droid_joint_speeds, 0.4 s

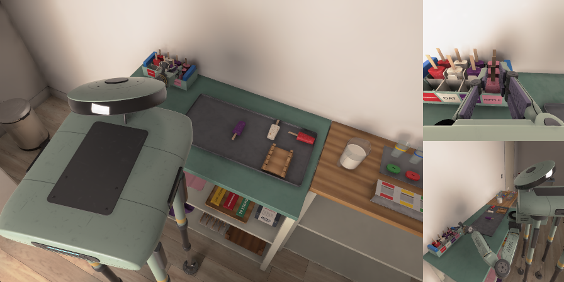R joints -83 76 81 130 -37 -46 132, 803 75 121, 94 -19 -28, -20 -98 0, 22. Torso joints 617. Base. Camera -370 -362 1124, 60 12 -79, 22 -98 2

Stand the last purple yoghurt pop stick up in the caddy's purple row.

[0.33, 0.60, -0.43, 0.29, -0.71, -1.23, -0.69, 0.76, 0.000, 0.000, 0.000, 0.000]
